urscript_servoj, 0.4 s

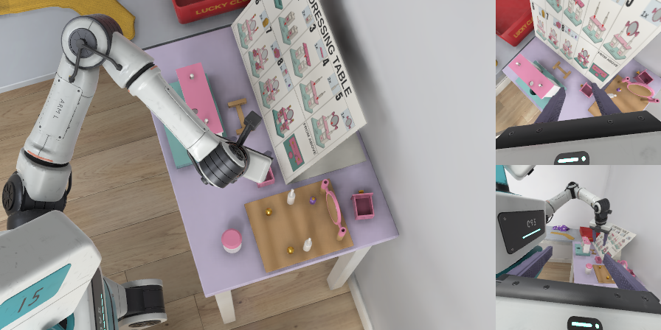R joints 23 30 11 131 -63 88 -25, 308 -92 1054, -4 99 -17, 100 4 -1, 128. L joints -39 137 47 116 -84 85 117, 455 314 946, 24 39 -89, 84 -54 -1, 66. Torso joints 253. Base. Camera 379 -181 2350, 5 31 -95, 99 -16 0
servoj([0.4039, 0.5216, 0.1851, 2.2903, -1.0970, 1.5276, -0.4441]) # right
rq_move(0) # right
servoj([-0.6842, 2.3959, 0.8230, 2.0239, -1.4691, 1.4837, 2.0336]) # left
rq_move(123) # left
set_torso([0.253])
set_base([0.000, 0.000, 0.0000])

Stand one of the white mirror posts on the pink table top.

servoj([0.4078, 0.5224, 0.1844, 2.2899, -1.0960, 1.5268, -0.4412]) # right
servoj([-0.7928, 2.4757, 0.8817, 2.0078, -1.5502, 1.3292, 1.8693]) # left
set_torso([0.252])
